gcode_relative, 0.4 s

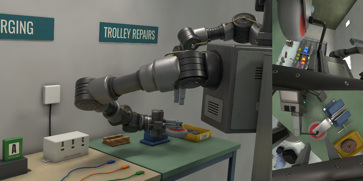R 493 105 1071, 1 1 -100, 100 7 1, 40. L 419 126 984, -25 -97 0, 0 0 100, 6. Base. Camera -1017 755 1352, 95 -28 -15, -28 -96 6

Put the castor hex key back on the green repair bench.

T2 G91 G1 X3.7 Y7.1 Z1.0 A-0.1 B0.4 C-4.1 S0.0
